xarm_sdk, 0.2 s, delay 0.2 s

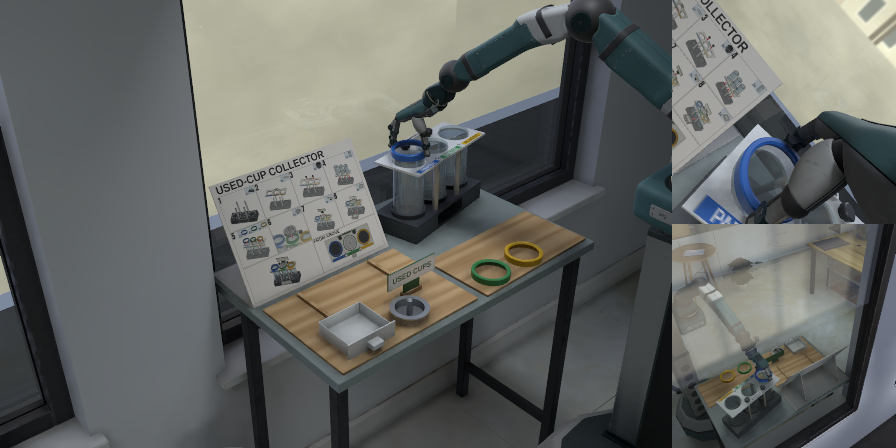R 181 -687 245, 0 0 -100, 16 -99 0, 90, tips 16 -6 124, 21 99 126, 4 98 125. Base. Camera 1557 540 1077, -58 -64 -50, -73 68 -3
arm.set_servo_cartesian([181.2, -686.7, 245.4, 179.8, 0.2, 9.0])
arm.set_gripper_position(795)
arm.move_thumb(15.8, -6.2, 124.3)
arm.move_index(21.0, 99.3, 126.1)
arm.move_middle(3.7, 97.9, 125.5)
base.move(0.0, 0.0, 0.0)

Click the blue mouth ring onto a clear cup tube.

arm.set_servo_cartesian([180.7, -686.3, 243.5, 179.4, -0.1, 8.5])
arm.set_gripper_position(659)
arm.move_thumb(16.3, 30.9, 124.3)
arm.move_index(20.0, 80.3, 128.1)
arm.move_middle(4.9, 89.0, 125.5)
